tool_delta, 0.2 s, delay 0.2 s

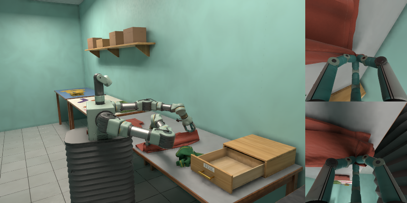R -50 633 1577, -28 87 40, -96 -23 -17, 2, tips 0 -10 143, 8 4 143, -8 4 143. L 314 605 1772, 47 84 27, 8 -35 94, 0, tips 0 10 143, 7 -4 142, -4 -4 141. Base. Camera 691, 0 20 98, 100 3 0

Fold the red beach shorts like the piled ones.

R461523493490481490526t500524483i470483472m531483471 L519553455486509507526t500476484i472517474m526516476 B500500500
